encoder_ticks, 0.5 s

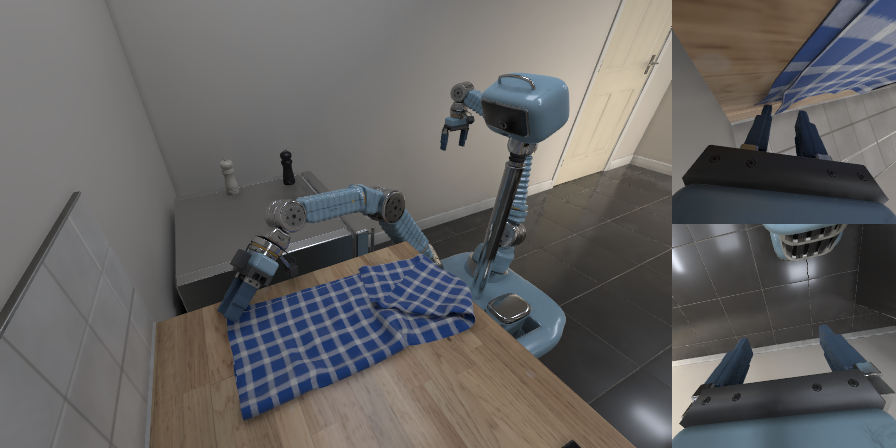R joints -12 12 16 63 -23 114 21, 425 -202 931, 0 0 -100, 0 100 0, 94. L joints 71 7 -38 55 -10 45 -5, -113 845 941, -46 71 -53, -88 -25 41, 34. Torso joints 238. Camera -575 806 1405, 77 -33 -55, -41 -91 -4
1915,2180,2235,2770,1789,3340,2281,94,2860,2126,1611,2675,1935,2563,1996,34,238

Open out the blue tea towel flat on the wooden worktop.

1915,2180,2235,2770,1789,3340,2281,94,2890,2130,1609,2670,1978,2560,1959,11,238
